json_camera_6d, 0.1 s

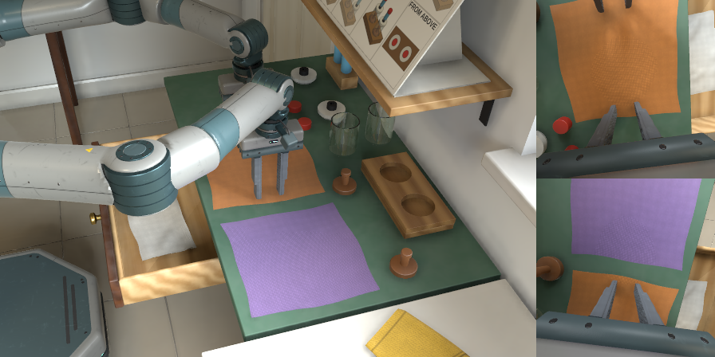R 2 25 1339, -1 75 66, -96 17 -22, 40. L -48 -108 1492, -2 75 66, -96 17 -22, 41. Base. Camera 1720, 1 -75 -66
{"right": {"position": [0.002, 0.025, 1.339], "rotation": [0.280, 0.636, -0.719, -0.960, 0.174, -0.219], "gripper": 0.040}, "left": {"position": [-0.048, -0.108, 1.492], "rotation": [0.282, 0.636, -0.718, -0.959, 0.174, -0.222], "gripper": 0.041}, "base": [0.000, 0.000, 0.000]}

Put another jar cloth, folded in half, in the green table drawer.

{"right": {"position": [0.002, 0.029, 1.344], "rotation": [0.280, 0.636, -0.719, -0.960, 0.175, -0.219], "gripper": 0.040}, "left": {"position": [-0.048, -0.103, 1.496], "rotation": [0.282, 0.636, -0.719, -0.959, 0.175, -0.221], "gripper": 0.041}, "base": [0.000, 0.000, 0.000]}
